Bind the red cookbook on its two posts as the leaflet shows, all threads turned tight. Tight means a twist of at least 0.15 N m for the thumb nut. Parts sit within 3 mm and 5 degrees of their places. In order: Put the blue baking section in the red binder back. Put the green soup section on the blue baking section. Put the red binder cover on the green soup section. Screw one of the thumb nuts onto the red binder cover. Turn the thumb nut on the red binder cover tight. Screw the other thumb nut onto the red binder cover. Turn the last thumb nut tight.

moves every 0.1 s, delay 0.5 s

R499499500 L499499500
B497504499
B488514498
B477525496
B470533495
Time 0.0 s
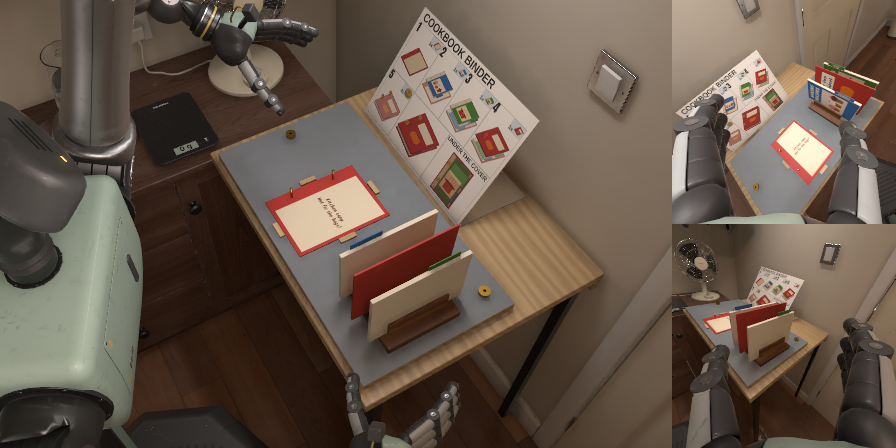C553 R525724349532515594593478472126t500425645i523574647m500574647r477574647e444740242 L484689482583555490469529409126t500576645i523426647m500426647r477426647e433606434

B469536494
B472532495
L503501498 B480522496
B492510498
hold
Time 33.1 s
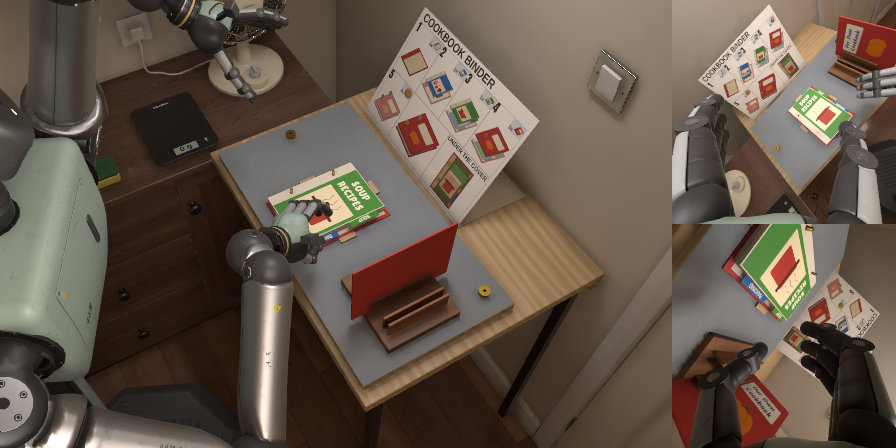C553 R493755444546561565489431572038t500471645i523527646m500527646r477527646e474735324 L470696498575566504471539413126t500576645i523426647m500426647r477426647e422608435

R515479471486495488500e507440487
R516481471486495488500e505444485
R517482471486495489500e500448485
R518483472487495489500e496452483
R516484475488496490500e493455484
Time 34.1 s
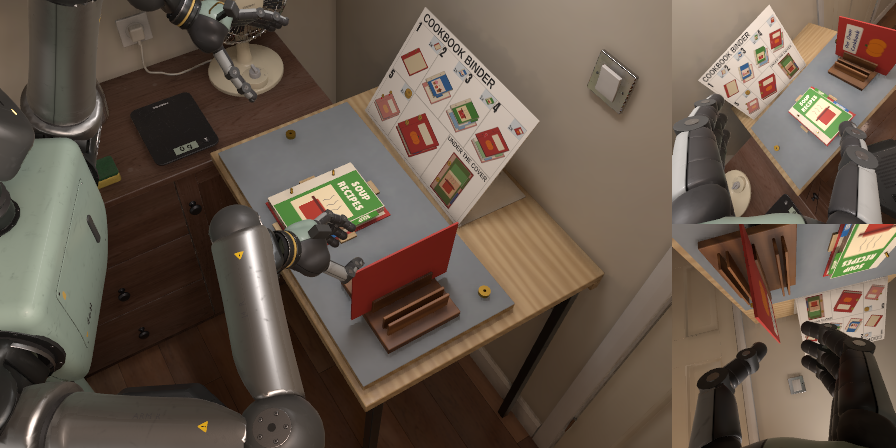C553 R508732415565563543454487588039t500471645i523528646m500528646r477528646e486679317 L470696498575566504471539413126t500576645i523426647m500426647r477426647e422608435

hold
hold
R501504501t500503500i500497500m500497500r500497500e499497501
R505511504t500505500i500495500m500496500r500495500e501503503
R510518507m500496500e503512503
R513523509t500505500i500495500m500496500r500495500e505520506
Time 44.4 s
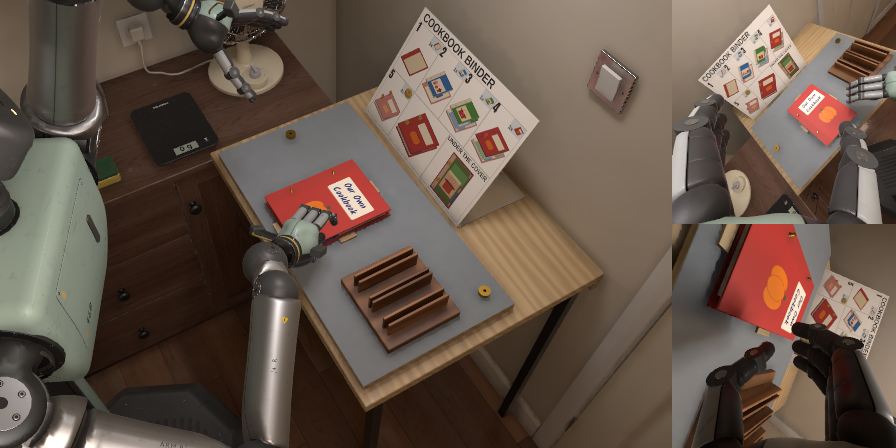C553 R494766452538556573513418556019t500480645i523518646m500517647r477518647e475733321 L470696498575566504471539413126t500576645i523426647m500426647r477426647e422608435

R509500478489491493500t500495500i500505501m500505500r500505500e510479488 L504500497501500500500
R516500466484486489500t500492500i500508500m500509500r500508500e514468483 L508502494502501499500
R521501458479481486500t500491500i500509500m500509500r500509500e514463481 L511504492502503499500
R523501454477478486500t500493500m500507500e512461480 L514506491502503499500
R523501453477478487500e509462481 L517507489502503499500
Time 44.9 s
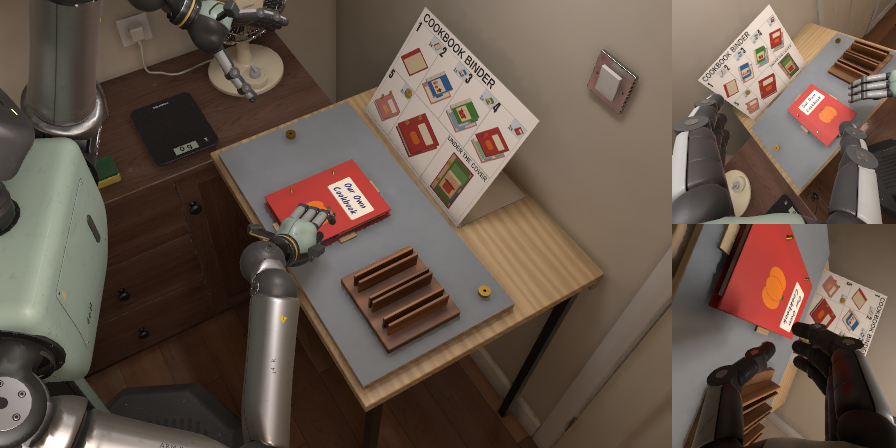C553 R493765451538557573512419557019t500481645i523518646m500517647r477518647e475732321 L470696498575566504471539413126t500576645i523426647m500426647r477426647e422608435

R523501452478477489500e506465481 L519509487502504499500
R524501450479476490500e503468481 L521511485502505498500e508504500
R526500448481476491500e501470481 L522513483501505498500e503502502
R526500447481476492500 L521514481501504498500e509505501
R525499448482475493500 L520515480501504498500e517509499
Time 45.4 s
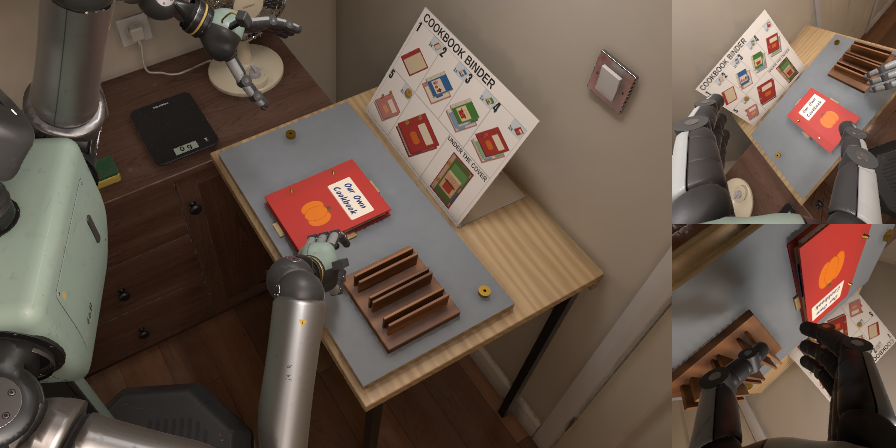C553 R504766430531572561473445579037t500472645i523527647m500527647r477527647e481716311 L476698495576565503468542415126t500576645i523426647m500426647r477426647e426609434

R526500447482474494500 L520517479500505498500e520511498
R527500447483474496500 L519518478500504498500e516510501
R527499447484473497500 L516519478499504498500e508504506
R525499448484473497500 L513518478499504498500e509504507
R525500449485472498500 L511517479498503498500e514509502
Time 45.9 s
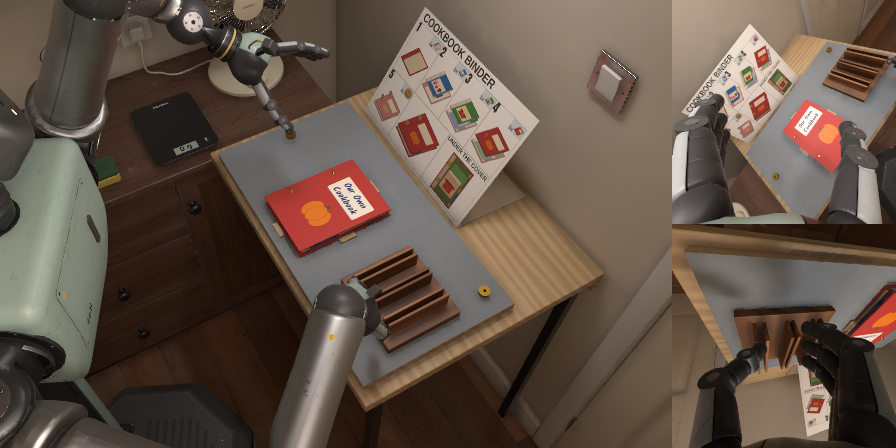C553 R518767402522587544431482570040t500471645i523528647m500528647r477528647e482699300 L489706486578563498462545419126t500576645i523426647m500426647r477426647e431612433

R526500449486471500500e503476514 L509516481498502499500e517511500
R526501448486472501500e504476520 L508515483498502499500e515511500
R525500450487473501500e505482524 L506513485499502499500e513509500
R522501454488474502500 L504510488499502499500
R517499465491480502500 L502506491
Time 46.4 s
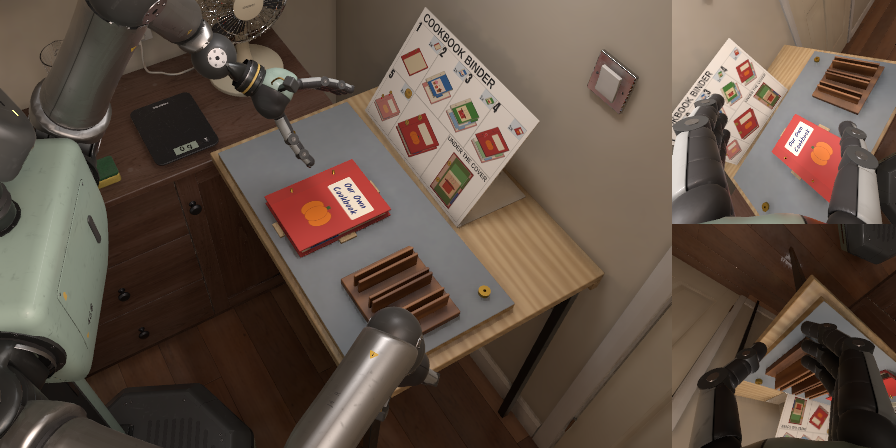C553 R532767372511597524404504528040t500471645i523528647m500528647r477528647e482687296 L499716473580560491457545421126t500576645i523426647m500426647r477426647e437615435

R510499478495487502500 L500504495499500500500
R504499489497494501500 L499502497499500500500
hold
hold
hold
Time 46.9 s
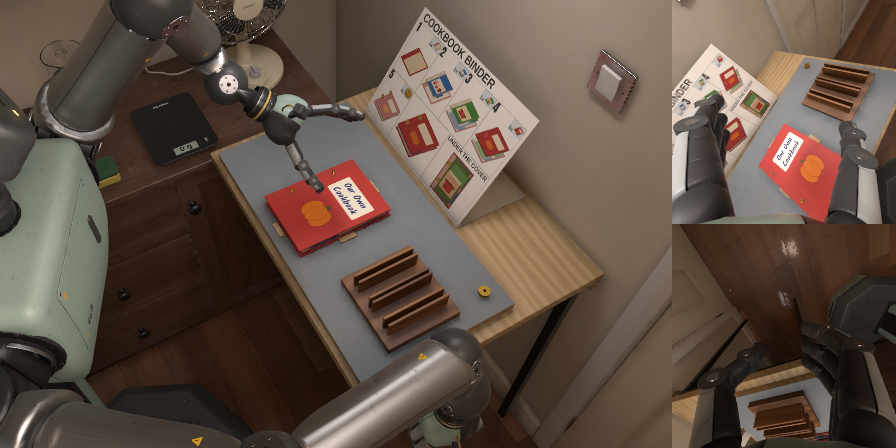C553 R546768345501600504403502477040t500471645i523528647m500528647r477528647e483676305 L503724465580558487455543422126t500576645i523426647m500426647r477426647e444620435

hold
L499499501
R498500501 L499499502
hold
R498500500
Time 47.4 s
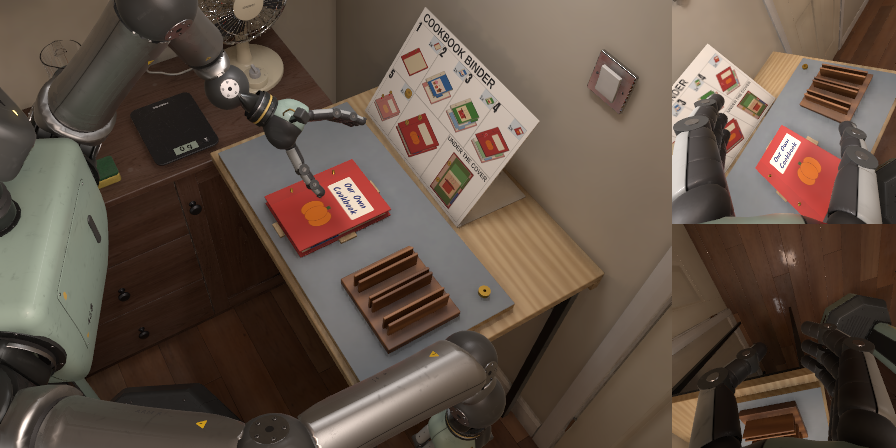C553 R548768341499600500405499469040t500471645i523528647m500528647r477528647e484676310 L503725464580558486455543421126t500576645i523426647m500426647r477426647e445621435

hold
hold
hold
B500500504
B501499510
R498499501 B502497518
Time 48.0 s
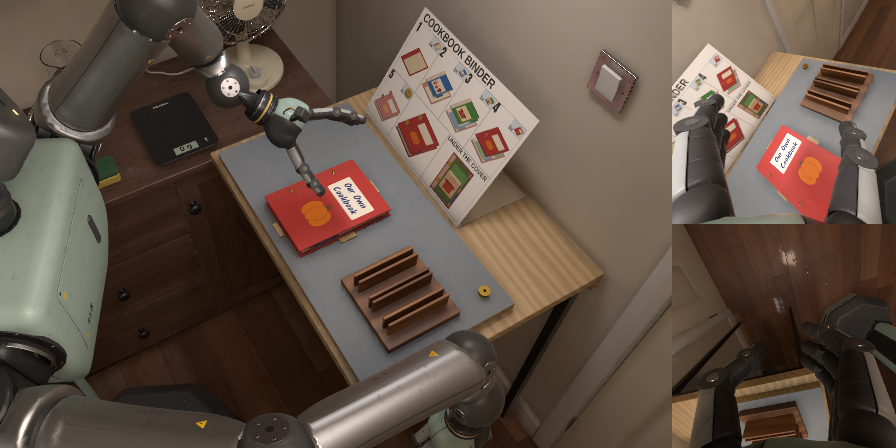C553 R548769341499600500405499469040t500471645i523528647m500528647r477528647e484676310 L503725464580558486455543421126t500576645i523426647m500426647r477426647e445621435

B502496525
B503495532
B504494538
B504494545
B504493551
B505492556
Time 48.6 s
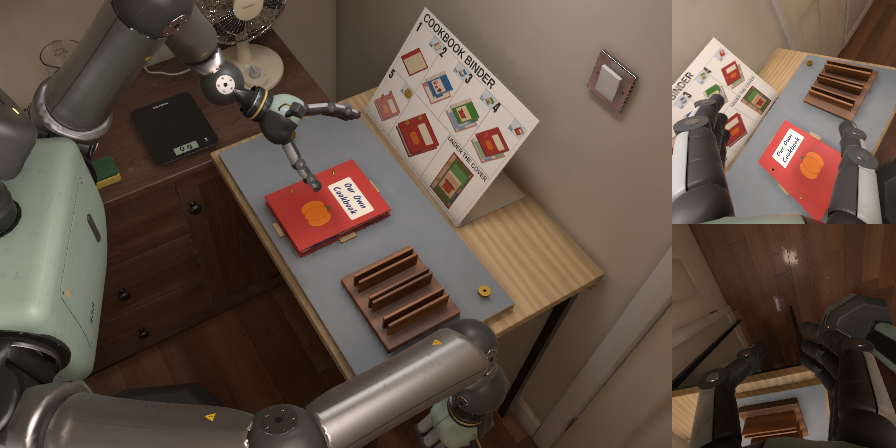C553 R550769347499600500406499466040t500471645i523528647m500528647r477528647e487676312 L501725468581558489459543420126t500576645i523426647m500426647r477426647e444621437

B506491562
B507491567
B507490571
B507489574
B508489577
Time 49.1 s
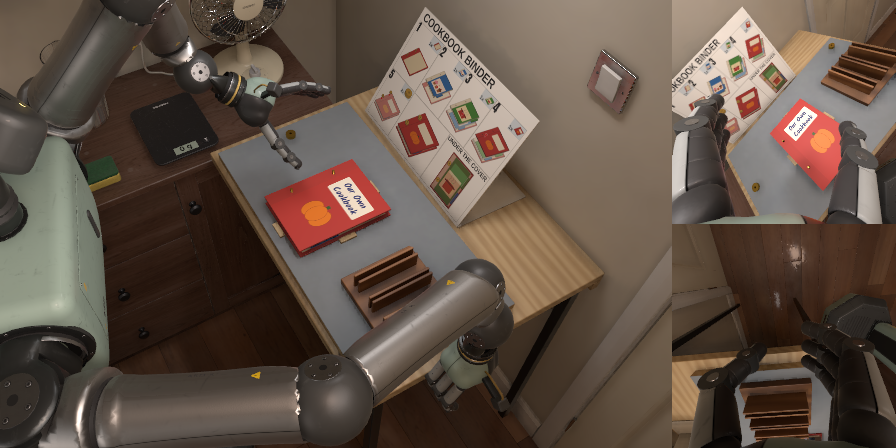C553 R557769373499600500413499451040t500471645i523528647m500528647r477528647e499676327 L487725484581558503472543414126t500576645i523426647m500426647r477426647e438621443

B508489580
B508489582
B508489582
B508488583
B508488583
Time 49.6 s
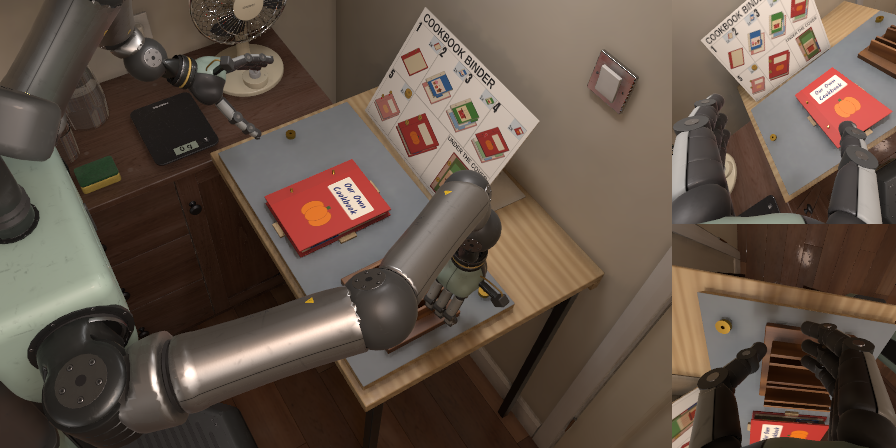C553 R557769416499600500429499429040t500471645i523528647m500528647r477528647e514676355 L461725505578558524496543410126t500576645i523426647m500426647r477426647e424621452

B508488582
B508489580
B508489578
B508490576
B507490573
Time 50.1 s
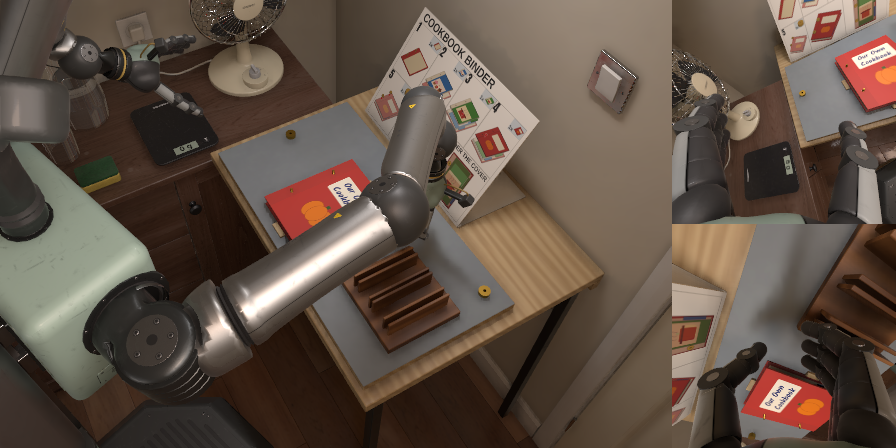C553 R544769464499600499455499411040t500471645i523528647m500528647r477528647e521676393 L425725519566558547525543413126t500576645i523426647m500426647r477426647e406621457

B506490569
B506491563
B506492559
B505492553
B504493548
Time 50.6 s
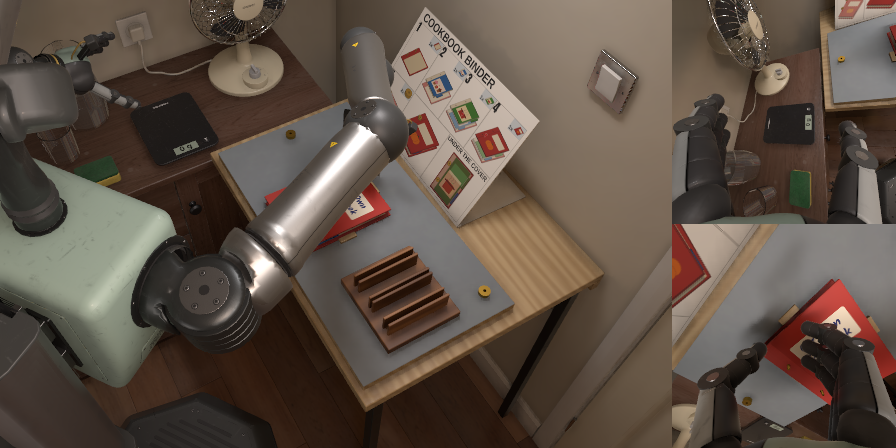C553 R517769505500600499483499401040t500471645i523528647m500528647r477528647e517676430 L387725522549558565549543424126t500576645i523426647m500426647r477426647e388621457

B504494541
B503495534
B503496528
B502497520
B501498513
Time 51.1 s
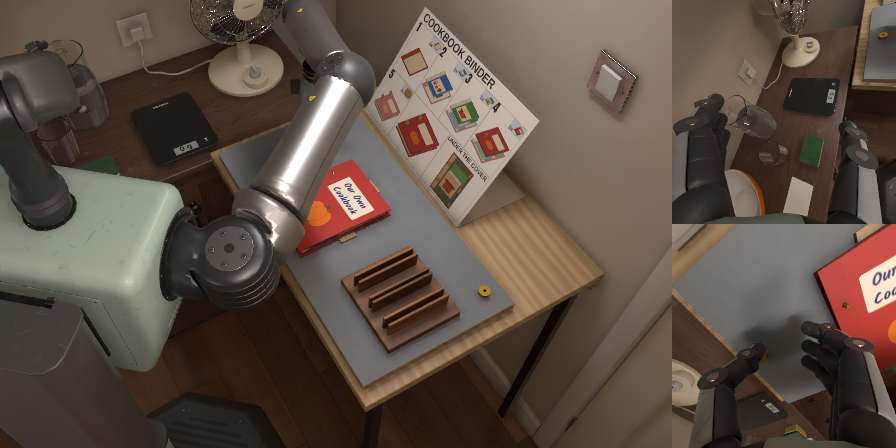C553 R490769529500600499506499400040t500471645i523528647m500528647r477528647e506676457 L359725516533558574565543437126t500576645i523426647m500426647r477426647e374621453

hold
hold
hold
hold
hold
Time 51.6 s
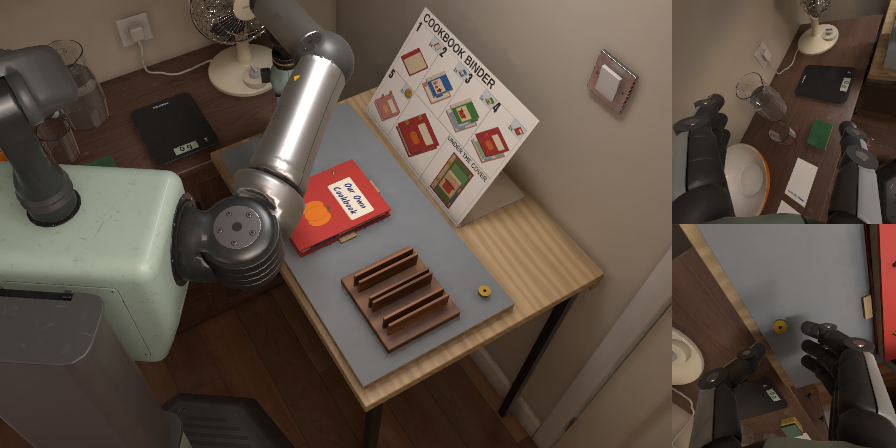C553 R475769538500600499517499401040t500471645i523528647m500528647r477528647e498676470 L347725511525558577572543445126t500576645i523426647m500426647r477426647e367621449

R498508498t500503500i500497500m500497500r500496500
R497518498t500502500i500499500m500499500r500498500
R495528498501500500500t500508498i500495499m500496499r500495499
R495533499t500502500i500498500m500499500r500498500
R496531498t500503500m500499500r500498500
R497523498t500510498i500495499m500495499r500494499
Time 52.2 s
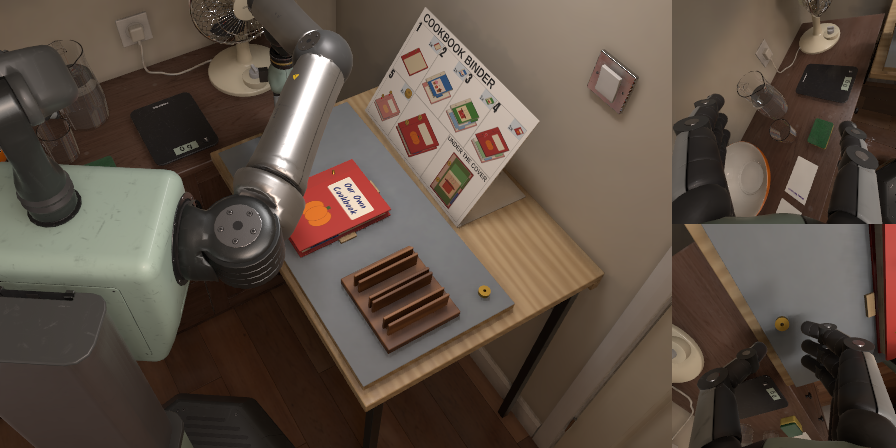C553 R474769538500600499517499402040t500471645i523528647m500528647r477528647e497676471 L346725510525558578572543445126t500576645i523426647m500426647r477426647e367621449

R498515498t500501500i500499500m500499500r500499500
R500510499t500499500i500499500m500498500
R500506499
Rt500496501r500502501
Rt500496501i500501501m500500501r500503501
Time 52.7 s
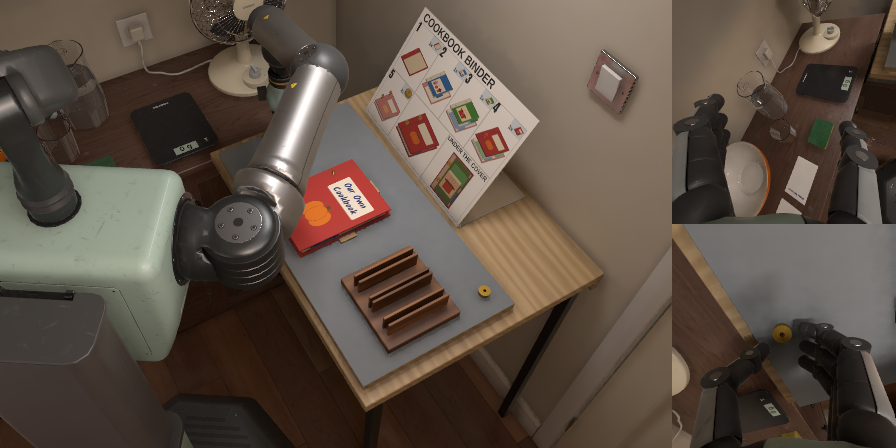C553 R472783538500600500517500402033t500475645i523524647m500525646r477524647e495685472 L346725510525558578572543445126t500576645i523426647m500426647r477426647e367621449

Rt500495501
Rt500498501i500500501r500500501
R500502499t500503501i500496501m500496501r500496501
R500499499t500503501
R500498499t500504500i500495500m500495500r500495500
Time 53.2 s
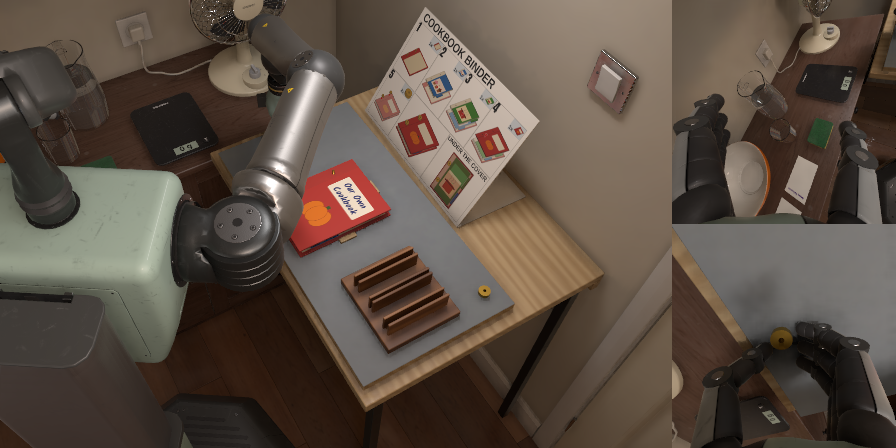C553 R472787538500600500517500401027t500478644i523522646m500523646r477521646e494687473 L346725510525558578572543445126t500576645i523426647m500426647r477426647e367621449

Rt500505500i500494499m500494499r500494499
Rt500505500i500494499m500494499r500494499
Rt500505500i500494500m500495500r500495500
Rt500505500i500495500m500495500r500495500
Rt500500501i500500501m500496500
Rt500501500i500499500m500500499r500499500
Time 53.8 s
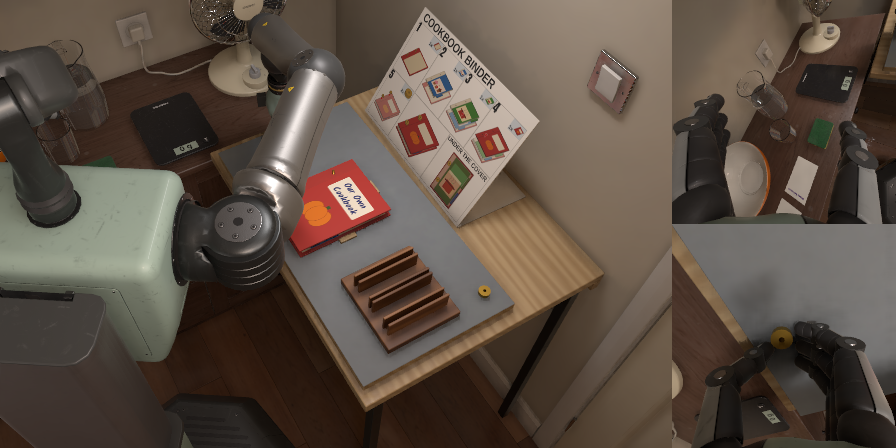C553 R472787538500600500517500402023t500480645i523520647m500520647r477518647e494687472 L346725511525558577572543445126t500576645i523426647m500426647r477426647e367621449

Rt500504498i500497498m500499499r500499499
hold
Ri500496499
Rt500504499m500498500
hold
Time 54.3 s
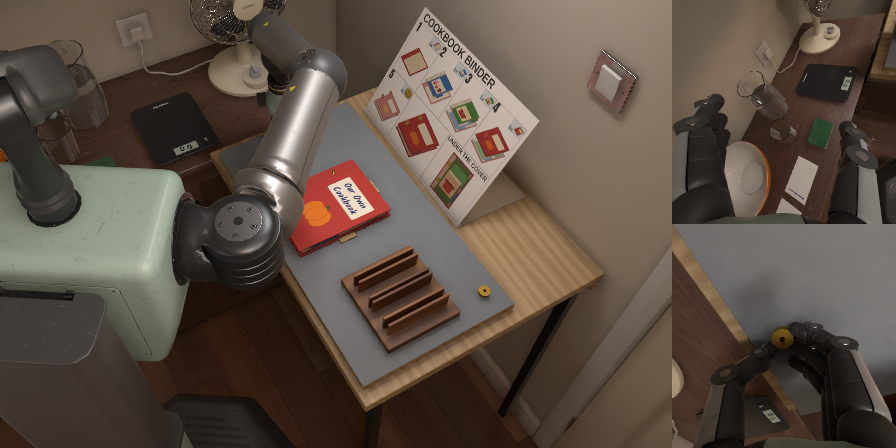C553 R472786538500600500517500402011t500484645i523515647m500513647r477511647e495686472 L346725510525558578572543445126t500576645i523426647m500426647r477426647e367621449

hold
R500498498
hold
hold
R500499499
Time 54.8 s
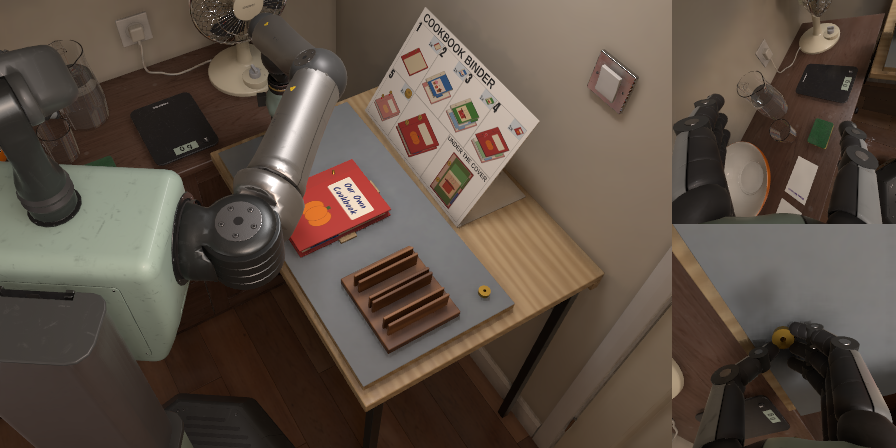C553 R472786538500600500517500402010t500485645i523515647m500513646r477510646e495686472 L346725510525558578572543445126t500576645i523426647m500426647r477426647e367621449

hold
R500496499
R500492498
R503486495500494500500
R509480488500483500500
R516478480500471500500
R523480471500459500500
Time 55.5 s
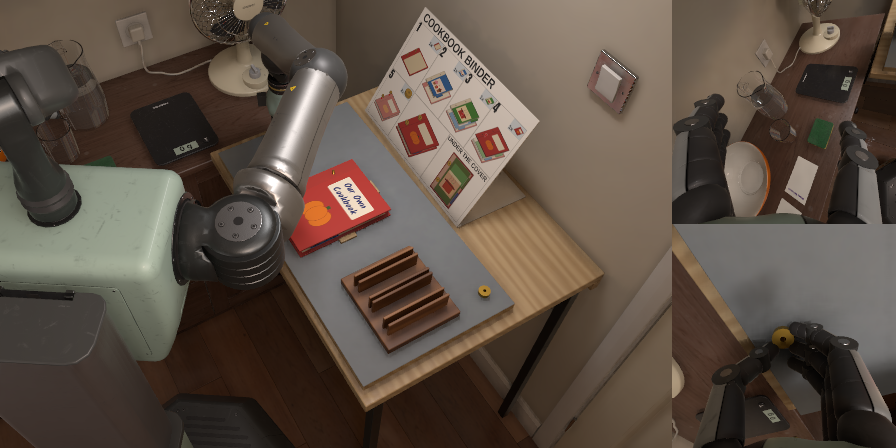C553 R472786538500600500517500402010t500486645i523515647m500513646r477510646e495686472 L346725510525558578572543445126t500576645i523426647m500426647r477426647e367621449

R527484465500452500500
R530488462500450500500i500495498m500498499r500499500
R531492460500449500500t500505498m500497499e538487472
R532495459499449500500i500494498e538495470
R532496459499450500500e537499468
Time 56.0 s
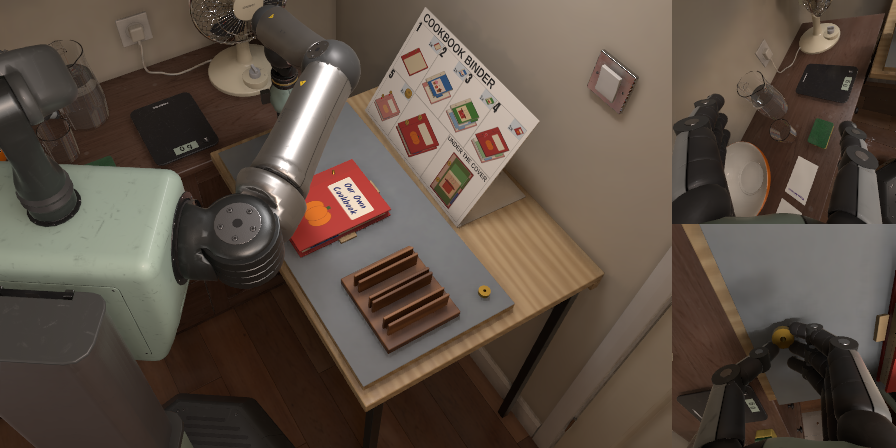C553 R476779534500600500541500409010t500486645i523515647m500513646r477510646e502679469 L346725511525558578572543445126t500576645i523426647m500426647r477426647e367621449

R531495461500452500500
R526496467500459500500
R517497477499471500500
R509498487499484500500
R503499495500494500500
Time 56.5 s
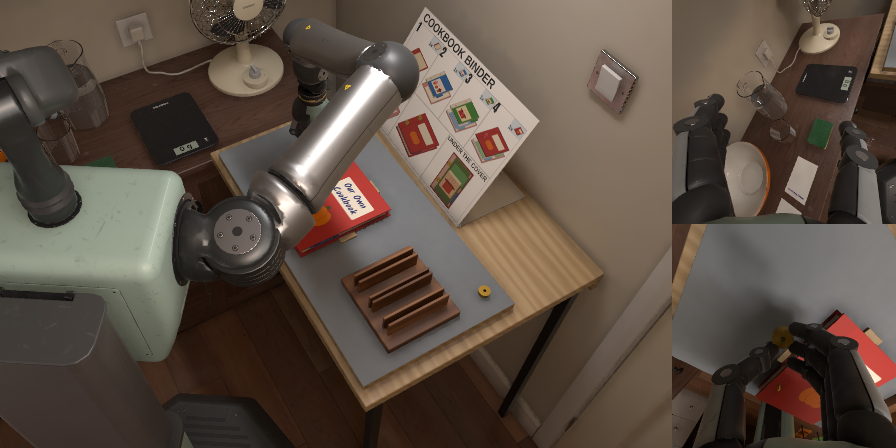C553 R492773513500600500598500480009t500486645i523515647m500513646r477509646e525670453 L346725510525558578572543445126t500576645i523426647m500426647r477426647e367621449

R499499499t500503499i500496498m500499499
R498498499499500499500
hold
R499499499500500500500m500498500
hold
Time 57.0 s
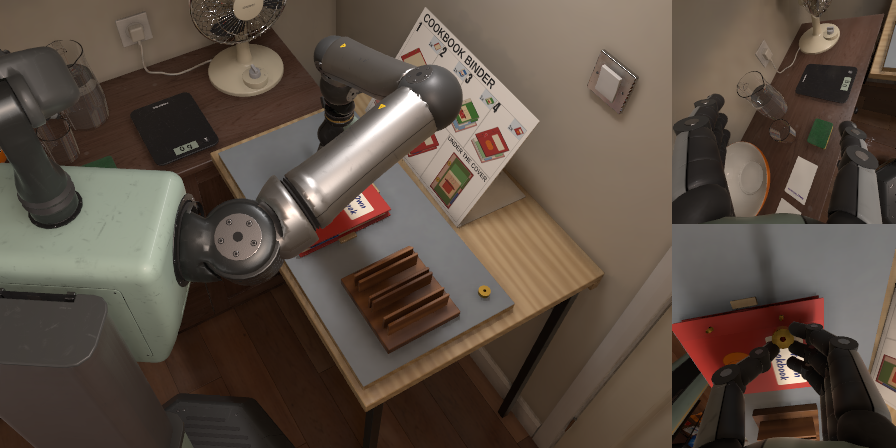C553 R504772498499600500591501542009t500486645i523514647m500513646r477509646e537668440 L347725510525558578572543445126t500576645i523426647m500426647r477426647e367621449

hold
hold
hold
hold
R499499500
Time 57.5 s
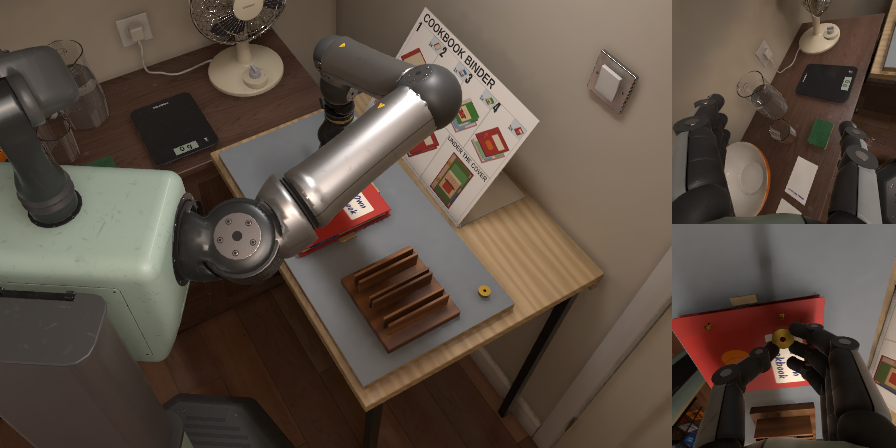C553 R504772498500600499590500543009t500486645i523515647m500513646r477509646e537668440 L346725510525558578572543445126t500576645i523426647m500426647r477426647e367621449

hold
hold
hold
R498500502
R496503504501500500500
R495506506
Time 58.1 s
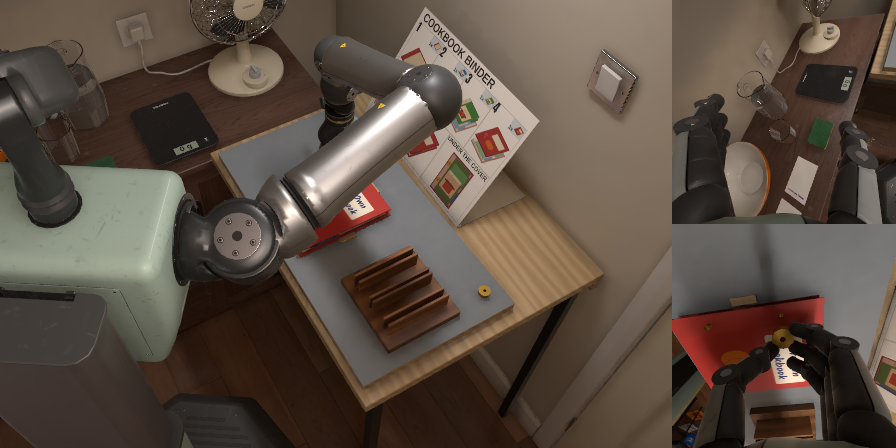C553 R504772499500600500590501543009t500486645i523515647m500513646r477509646e537668440 L346725510525558578572543445126t500576645i523426647m500426647r477426647e367621449

R495508506
R497508503
R499508500
R499506499
R499504499
hold
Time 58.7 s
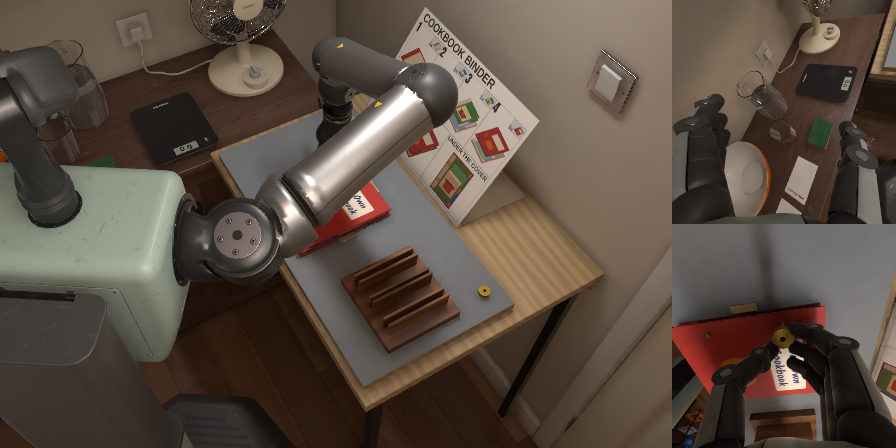C553 R503774501500600500590500543009t500486645i523515647m500513646r477509646e536669442 L346725510525558578572543445126t500576645i523426647m500426647r477426647e367621449

hold
R500498498t500504499i500496499m500498499
R500496498t500503499
R500497498
hold
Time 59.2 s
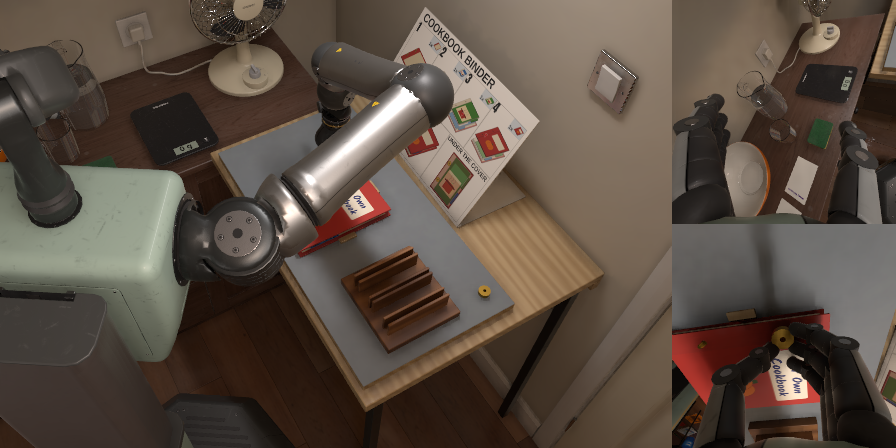C553 R502778502500600500590500543009t500486645i523514646m500512646r477509646e535671444 L346725510525558578572543445126t500576645i523426647m500426647r477426647e367621449

R500501498
R499503499
R499503499
hold
hold
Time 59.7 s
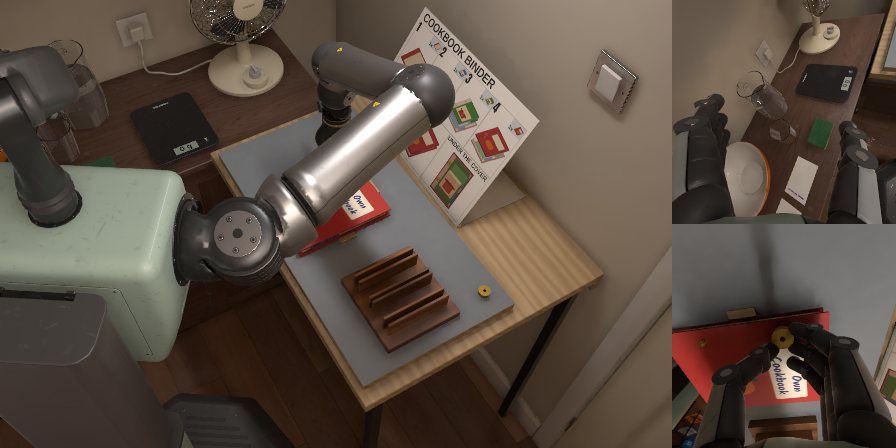C553 R503777501500600500590500543009t500485645i523515647m500512646r477509646e535671443 L346725510525558578572543445126t500576645i523426647m500426647r477426647e367621449

hold
R499500499
R499502499500501499500
R498501499500511499500
R497499498500523500500
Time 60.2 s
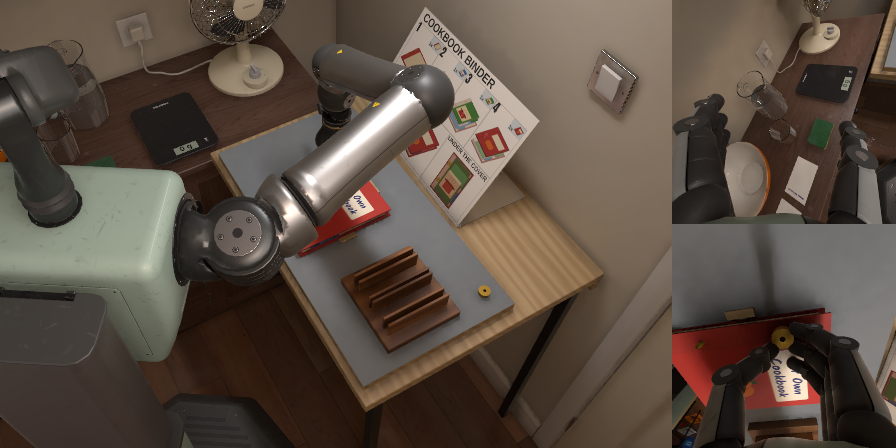C553 R503779501500600500590500543009t500485645i523515647m500512646r477509646e535671444 L346725510525558578572543445126t500576645i523426647m500426647r477426647e367621449

R495499498501537500500
R494499499500547500500e499505503
R494499500500552500500e498505504
R493499501500553500500t500504498e498506504
R494499502500553500500t500505498m500498499
R495499503500553500500
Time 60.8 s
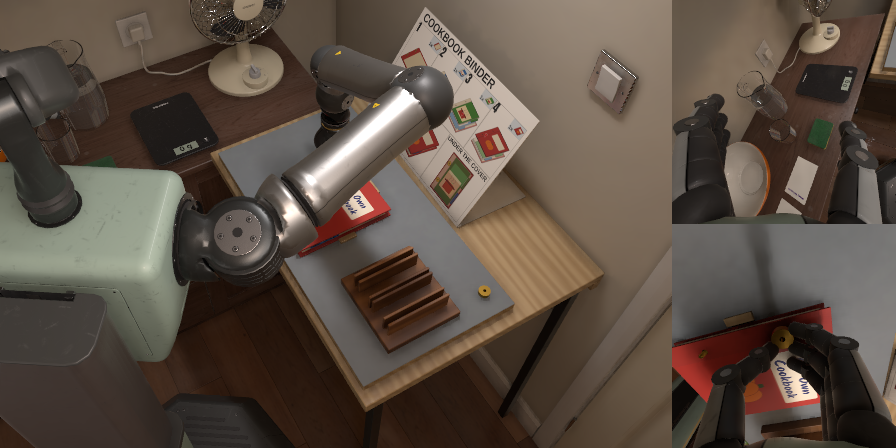C553 R502779501500600500596500527009t500485645i523514647m500512646r477509646e535673444 L346725510525558578572543445126t500576645i523426647m500426647r477426647e367621449

R495499504500554500500m500497499
R496498504500553500500
R498498505500552500500
R499499505500553500500e495505506
R500499505500554500500
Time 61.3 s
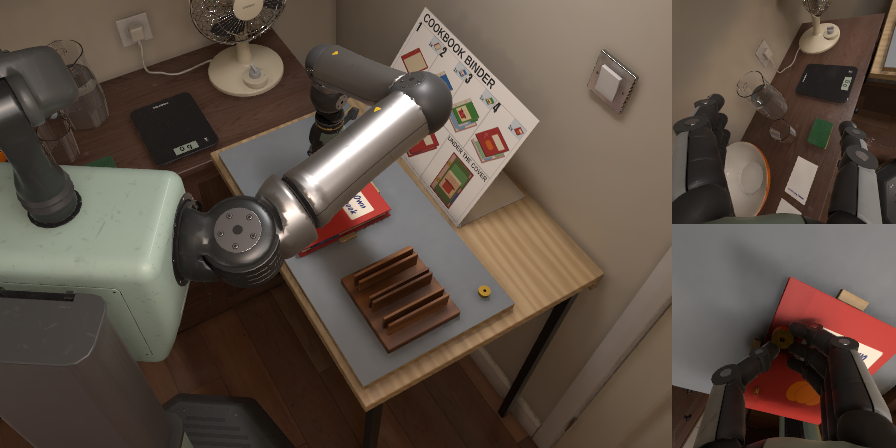C553 R499779501500600500578500437009t500485645i523514647m500512646r477509646e535676445 L346725510525558578572543445126t500576645i523426647m500426647r477426647e367621449

R501499505500553499500e497499504
R502499504500553499500e495498505
R503498504500553500500e499504502
R504498503501553500500e498502502
R505499502501553500500e500498500
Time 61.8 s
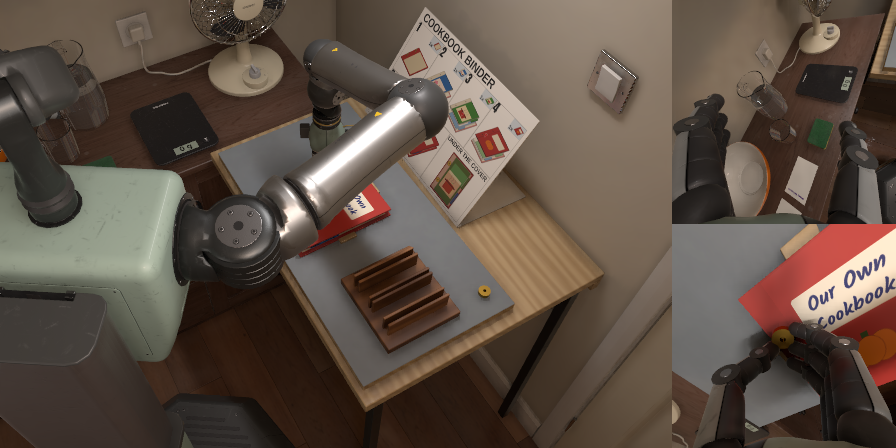C553 R498779504500600499489499401009t500486645i523515647m500512646r477509646e534680447 L346725510525558578572543445126t500576645i523426647m500426647r477426647e367621449

R505498500500553500500e500502500
R505499500500553500500e500501500
R505499498500553500500e501500499
R505498497500553500500e502502498
R504499496500553500500e503503497
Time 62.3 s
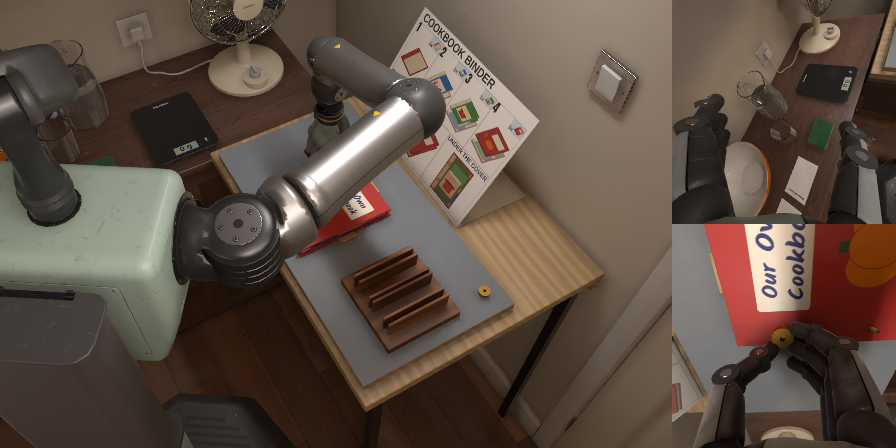C553 R499780507500600499410500457008t500486645i523515647m500512646r477509646e533681448 L346725510525558578572543445126t500576645i523426647m500426647r477426647e367621449

R504499495500553500500e502498497
R503498494500552500500e502499497
R502498494500553500500e504505496
R501499494500554500500e502501498
R499499493500553500500e501497498
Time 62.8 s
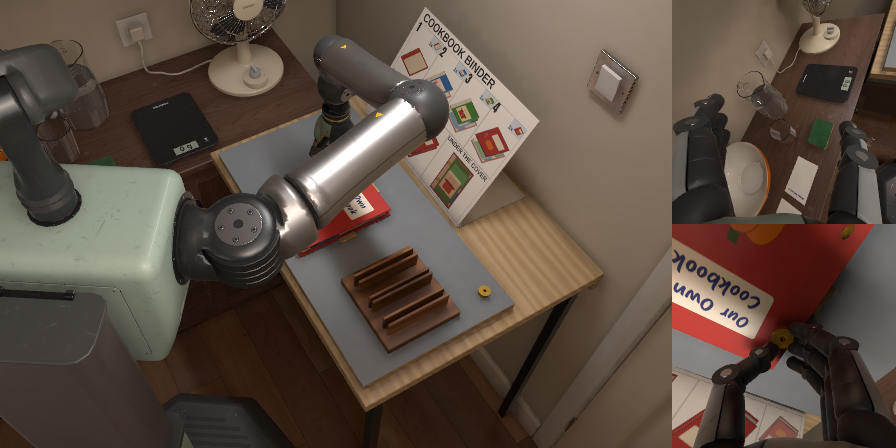C553 R503780507499600500415500553008t500486645i523515647m500512646r477509646e535681446 L346725510525558578572543445126t500576645i523426647m500426647r477426647e367621449

R498498493500553500500
R498498494500550500500
R498499496500531500500
R499499498500510500500
hold
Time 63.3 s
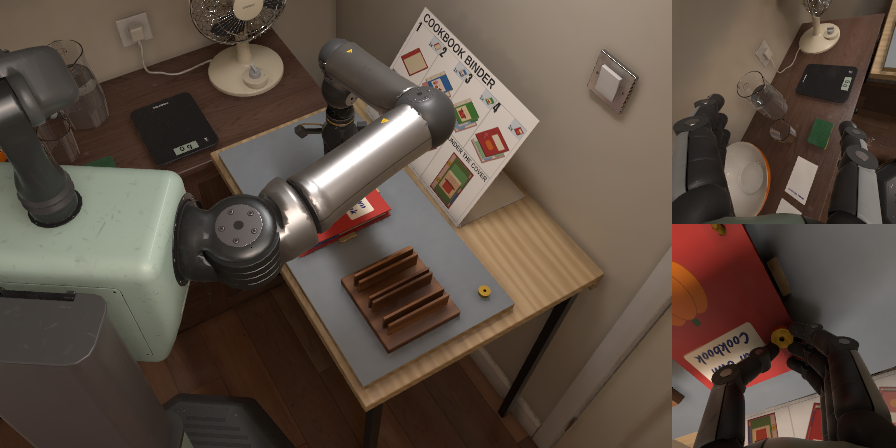C553 R504780504499600500499500600008t500486645i523514647m500511646r477509646e537682443 L346724510525558578572543445126t500576645i523426647m500426647r477426647e367621449

hold
Rt500502499i500498499m500499499
R500499500500498500500t500499500i500499500m500499500
R500499500500497499500i500501500m500501500r500501500
R499499500500495499500
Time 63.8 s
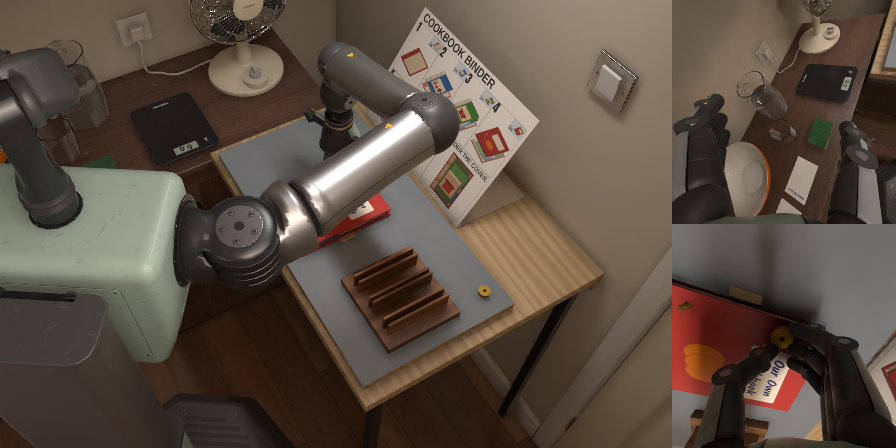C553 R504780502499600501562500579008t500486645i523514647m500511646r477509646e538683442 L346725510525558578572543445126t500576645i523426647m500426647r477426647e368621448

R498499500500491500500t500499500i500502500m500502500r500502500
R498498501500484500500i500502500m500502500r500502500
R497498503500468500500t500495500i500505500m500506500r500506500e495494506
R496499504500453500500t500491500i500508500m500511501r500511501
R495499504500446500500t500491500m500513501r500512501
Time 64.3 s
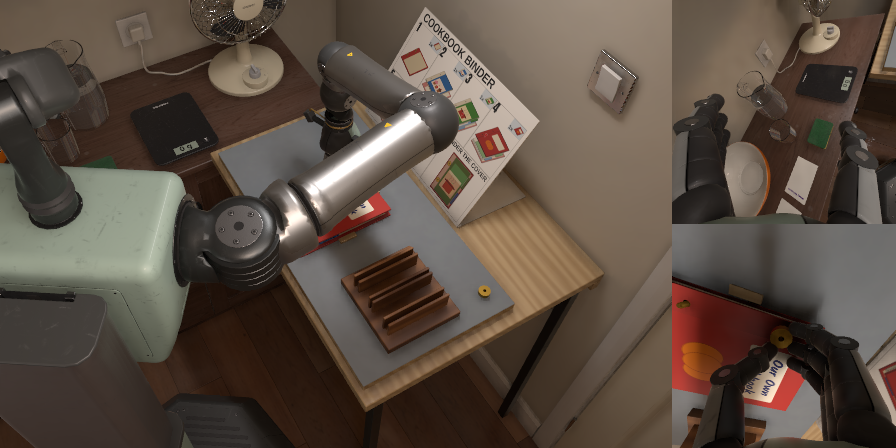C553 R504780502500600500559500581010t500484645i523515647m500512646r477509646e538683442 L346725510525558578572543445126t500576645i523426647m500426647r477426647e368621449

R495499502500446500500m500508501e494492506
R496498500500445500500t500497500m500502500e494489505
R496498499500444500500e495490504
R496499497500445500500r500501500e496492503
R497499497500445500500e496492503
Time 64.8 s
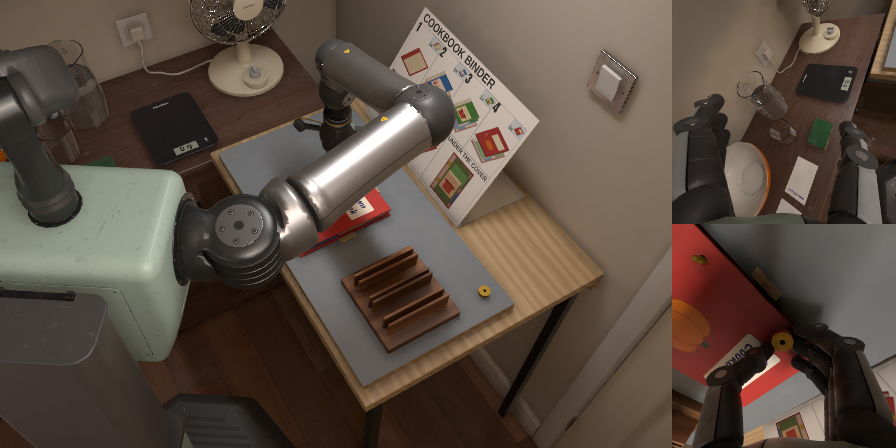C553 R503780504500600500506500600024t500478645i523521647m500520646r477517646e537681444 L346725510525558578572543445126t500576645i523426647m500426647r477426647e367621449

R498499498500445500500
R499498499500445500500
R499499499500446500500e498499502
R499499499500446500500
R500499499500446500500
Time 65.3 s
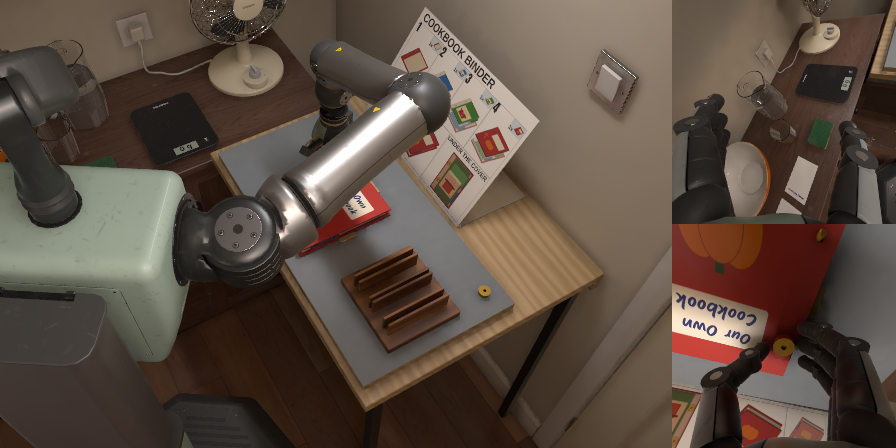C553 R501779504500600500417500555033t500474645i523524647m500524647r477524647e534676446 L346725510525558578572543445126t500576645i523426647m500426647r477426647e367621449

R500498499500445500500e499502502
R499499499500444500500
R499500499500445500500e499503502
R499499500501446500500
R500499499501446500500
